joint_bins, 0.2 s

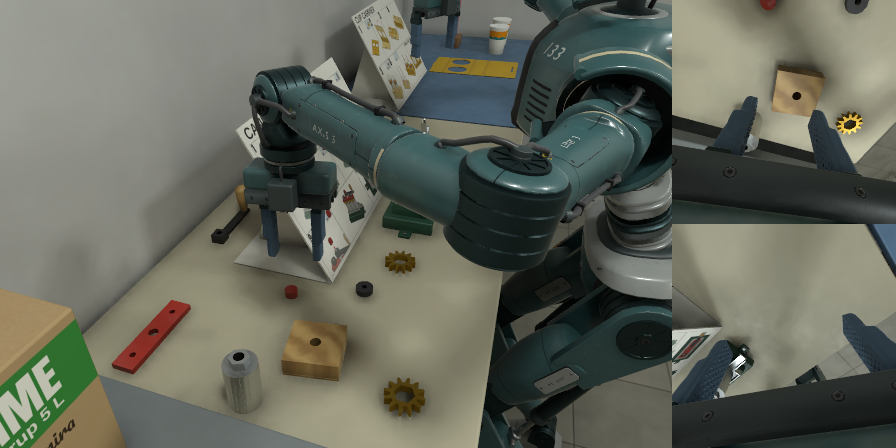R joints 115 73 -90 113 -73 108 -107, 371 -342 252, 0 0 -100, -50 -86 -1, 110. L joints 111 73 -105 106 95 -97 -50, 410 390 161, -3 8 -100, -99 -13 2, 52. Torso joints 338. Base. Camera 157 903 570, 30 -78 -55, -94 -34 -2

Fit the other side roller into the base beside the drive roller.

128 128 128 128 128 128 128 255 126 139 126 104 124 134 80 120 128 128 128 128
